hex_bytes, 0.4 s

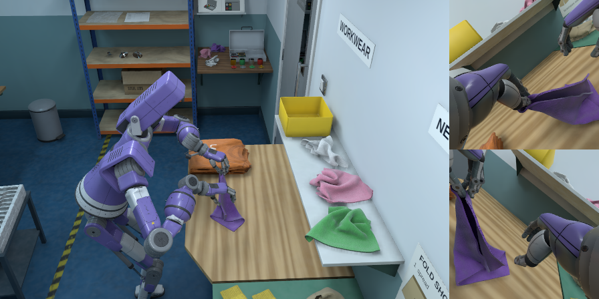R 8 1196 1359, 33 94 11, 89 -35 28, 49, tips 15 17 125, 21 81 126, 4 80 126, -13 80 122. L 1 1183 1551, 36 93 -10, -89 37 26, 0, tips 16 -38 125, 21 -52 126, 8 -53 126, -13 -47 122. Base. Camera 2141, 0 56 83, 100 -1 0

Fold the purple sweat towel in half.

7E48797BD8008008005E88088338137F77E080C8007F28057FF8237FD7E07887BF800800800FFF800800800800800800800800800800800800800800800
